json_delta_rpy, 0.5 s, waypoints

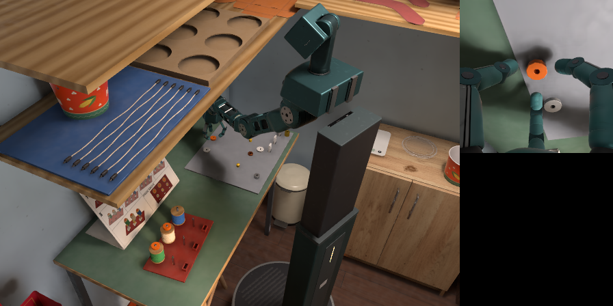R 658 -88 927, 1 0 -100, -93 36 -1, 54, tips 0 -35 152, 31 18 152, -31 18 153. Base. Camera -610 916 2223, 56 -50 -66, -66 -75 1

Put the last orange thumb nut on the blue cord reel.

{"arm": {"position": {"x": -0.9, "y": -0.1, "z": -21.5}, "grip": 0.25, "thumb": {"thumb_x": 0.0, "thumb_y": 9.9, "thumb_z": 0.0}, "index": {"index_x": -7.4, "index_y": -4.0, "index_z": 0.0}, "middle": {"middle_x": 7.8, "middle_y": -5.2, "middle_z": 0.0}}, "base": {"forward": 0.2, "left": 0.0, "turn_left": 0.0}}
